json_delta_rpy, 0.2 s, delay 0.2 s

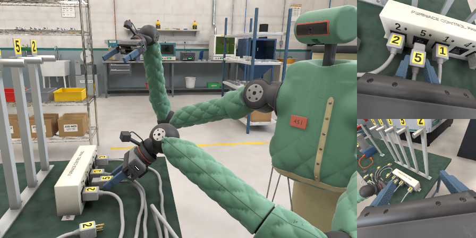R 567 -609 385, 89 12 -43, 14 -99 2, 110. L 786 -324 45, 63 -47 -62, -60 -80 0, 33. Camera 1160 346 433, -68 -69 -25, -72 70 1

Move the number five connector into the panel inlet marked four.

{"right": {"position": {"x": 0.0, "y": 0.6, "z": 0.3}}, "left": {"position": {"x": -16.9, "y": -15.1, "z": 16.0}, "grip": 0.20}}
